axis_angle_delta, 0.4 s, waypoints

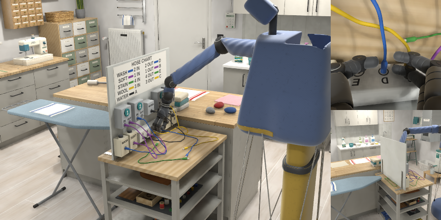R 902 -296 78, 19 14 -97, -2 99 14, 27, tips 0 -26 159, 15 24 160, -15 23 160. Base. Camera -515 1993 1134, 49 -81 -32, -86 -51 -2

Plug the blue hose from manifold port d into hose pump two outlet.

position: -1.9 -0.2 0.7; gripper: 2.6; thumb: 0.0 0.0 0.0; index: 0.0 0.0 0.0; middle: 0.0 0.1 0.0
base: 0.0 0.0 0.0
